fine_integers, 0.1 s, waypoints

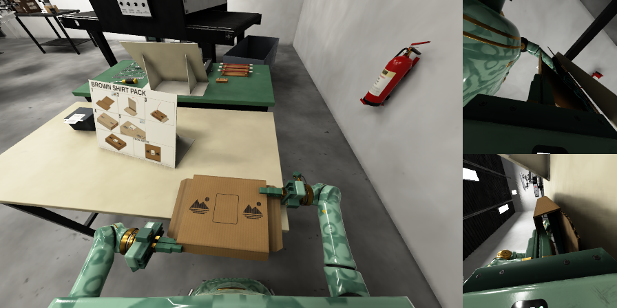R 403 -107 867, 9 100 0, 11 -1 -99, 2. L 246 151 836, -9 -100 -1, 91 -8 -40, 2. Base. Head 0 49. Camera 154 0 1345, 66 0 -75, 0 -100 0
40342,-10657,86690,-15694,-179,-1581,195,24573,15051,83563,10729,14897,-15685,192,0,0,0,-13,8517

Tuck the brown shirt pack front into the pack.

40290,-10600,86546,-15796,-341,-1694,0,25398,14826,83228,12908,11442,-12415,0,-5,-50,0,-56,8516
